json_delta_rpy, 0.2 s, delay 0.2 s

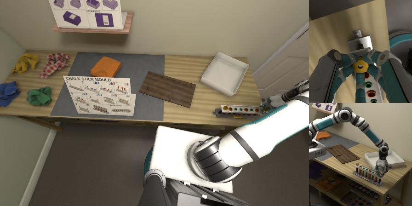R 482 -468 117, 0 0 -100, -49 87 0, 26, tips 0 -20 147, 20 -6 148, 12 17 148, -13 18 148, -20 -6 148. Base. Head 12 64. Camera 3 197 895, 43 9 -90, 21 -98 0

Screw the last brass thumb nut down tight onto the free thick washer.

{"arm": {"position": {"x": 0.1, "y": -0.8, "z": 0.5}, "rotation": {"roll": 0.0, "pitch": 0.0, "yaw": -21.2}, "grip": 0.05, "thumb": {"thumb_x": 0.0, "thumb_y": 5.7, "thumb_z": -3.1}, "index": {"index_x": -7.2, "index_y": 2.7, "index_z": -4.3}, "middle": {"middle_x": -4.9, "middle_y": -5.7, "middle_z": -4.5}, "ring": {"ring_x": 4.3, "ring_y": -6.4, "ring_z": -4.5}, "little": {"little_x": 7.1, "little_y": 2.0, "little_z": -4.4}}}
